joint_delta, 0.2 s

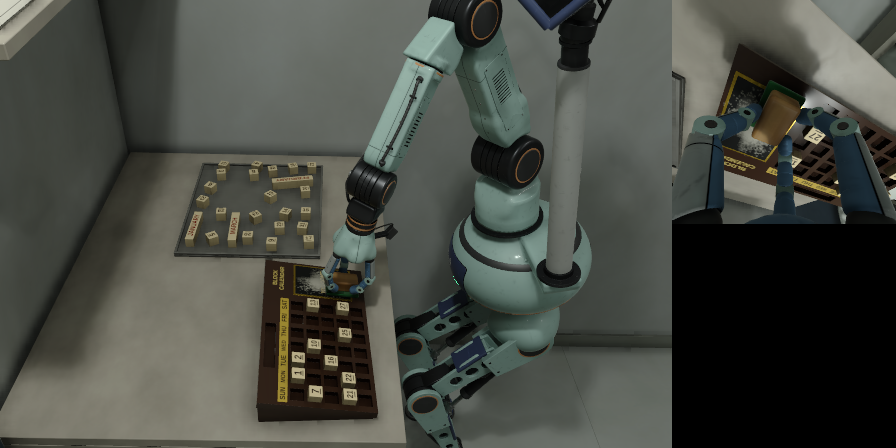R joints -33 12 127 -26 26 -33, 335 199 60, 18 0 -98, 3 100 0, 39, tips 0 -36 149, 21 11 147, -19 13 147. Torso joints 198. Base. Camera 443 1186 960, -7 -80 -60, -100 7 2

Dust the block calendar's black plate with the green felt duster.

R514520457531514455485t500507499i500497500m500497499 B500500500
